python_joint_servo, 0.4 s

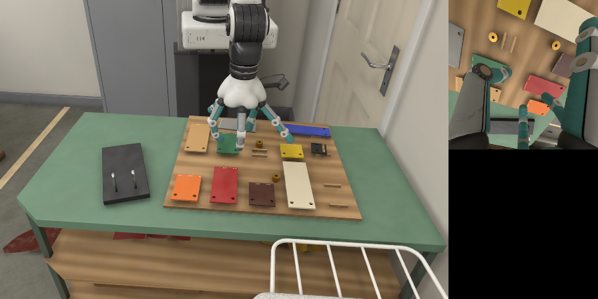R joints -1 38 91 0 51 44, 646 10 107, -1 -1 -100, 73 -68 0, 73, tips 0 -45 147, 113 -37 129, 26 36 147, -26 36 147, -110 -36 132. Torso joints 712. Base. Camera 1319 -119 540, -81 12 -57, 12 99 3
arm.servo_j([-0.018, 0.661, 1.592, -0.006, 0.895, 0.769])
arm.gripper.move(0.073)
arm.move_thumb(0.000, -0.045, 0.147)
arm.move_index(0.113, -0.037, 0.129)
arm.move_middle(0.026, 0.036, 0.147)
arm.move_ring(-0.026, 0.036, 0.147)
arm.move_little(-0.110, -0.036, 0.132)
torso.move(0.712)
base.move(0.000, 0.000, 0.000)

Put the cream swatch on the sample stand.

arm.servo_j([-0.134, 0.878, 1.214, 0.004, 1.049, 1.454])
arm.gripper.move(0.074)
arm.move_index(0.112, -0.037, 0.129)
arm.move_little(-0.113, -0.037, 0.129)
